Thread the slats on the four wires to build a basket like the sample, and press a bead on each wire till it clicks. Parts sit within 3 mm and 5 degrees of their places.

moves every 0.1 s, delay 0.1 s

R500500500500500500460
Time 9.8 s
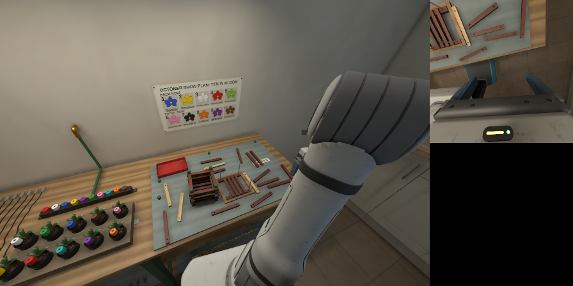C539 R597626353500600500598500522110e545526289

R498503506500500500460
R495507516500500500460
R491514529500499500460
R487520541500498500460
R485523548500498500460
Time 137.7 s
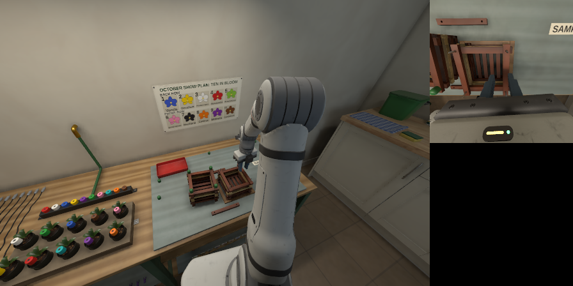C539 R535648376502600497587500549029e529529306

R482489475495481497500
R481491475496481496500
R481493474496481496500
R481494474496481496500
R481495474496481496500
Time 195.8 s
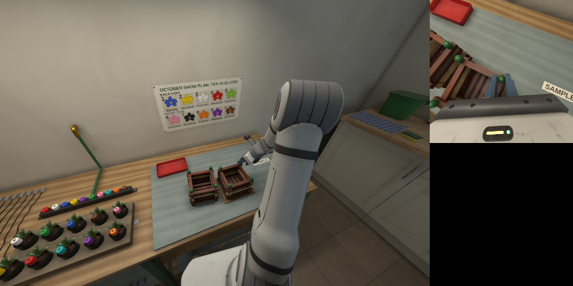C539 R534651393457583536564499577017e541534313

R501509499499500500500
R501509499
R500511499
R500513499
R501512499
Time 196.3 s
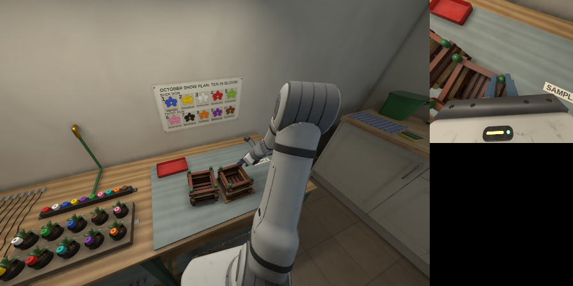C539 R534653394456582537563499577017e542535315

hold
hold
R500505499
R500501499
R500498499
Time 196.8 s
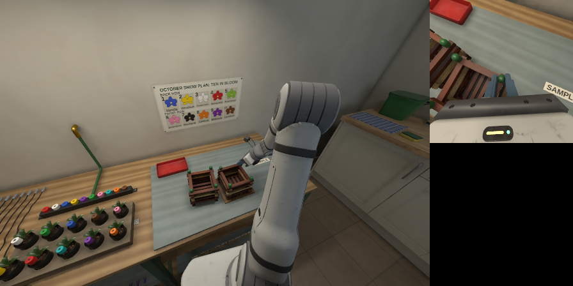C539 R534653394456582536564500577017e542535315

R500496499
hold
hold
hold
R501501500
R501502500
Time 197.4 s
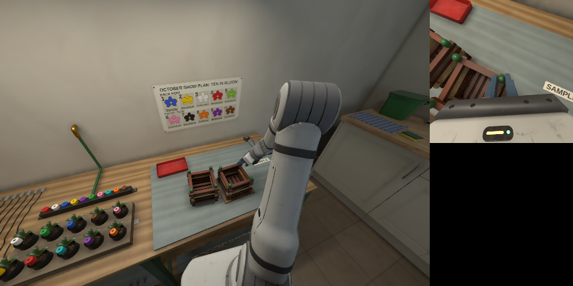C539 R533653393457583536563500577017e541534314

R500502500
hold
hold
R500500499500500500540
R500500499500500500540
R500500499500500500540
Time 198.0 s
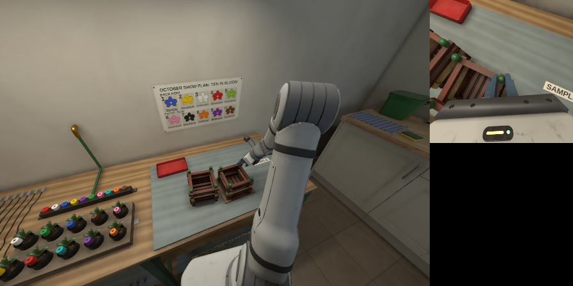C539 R534653393457583536564500577020e542534314

R500500500500500500536
hold
hold
hold
hold
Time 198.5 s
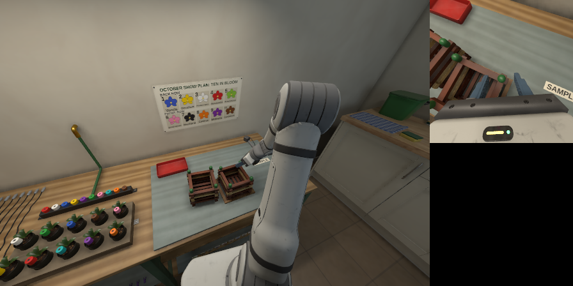C539 R534653393457583536564500577061e542534314

R500498500
R500489499
R500478499499500499500
R500469494496500495500
R500467488492499491500
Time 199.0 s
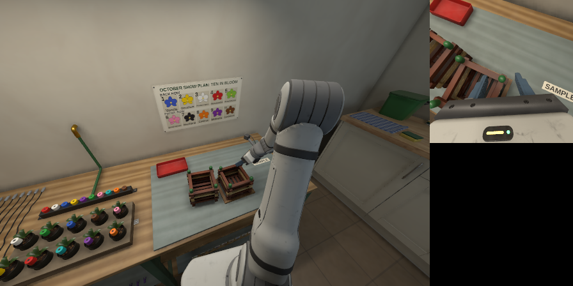C539 R534647393458584535564500577061e539531308

R500472480489499487500
R502479475488500485500
R501485471488500485500
R501488467487500485500
R501491467487500485500
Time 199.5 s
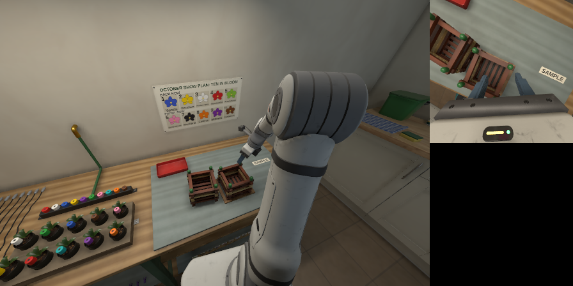C539 R534635381480597517563500577061e532526294

R502493468488500486500
R501495472491500489500
R500497477494500493500
R500498486497500497500
hold
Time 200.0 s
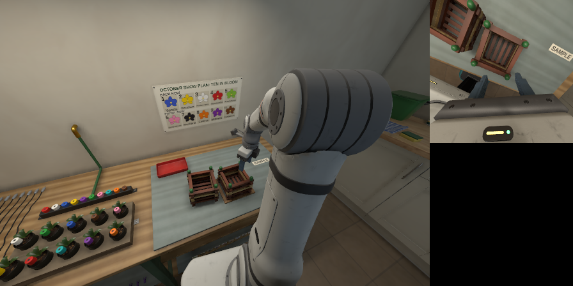C539 R535632366500600501563500577061e529524287

hold
hold
hold
hold
hold
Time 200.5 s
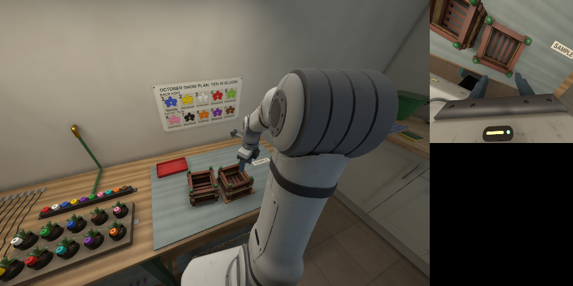C539 R535632366500600500563500577061e529524287

hold
hold
hold
hold
hold
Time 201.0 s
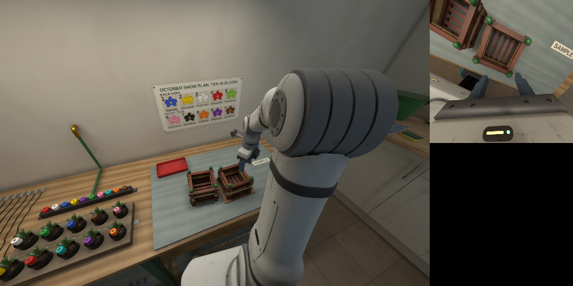C539 R535632366500600500563500577061e529524287

done
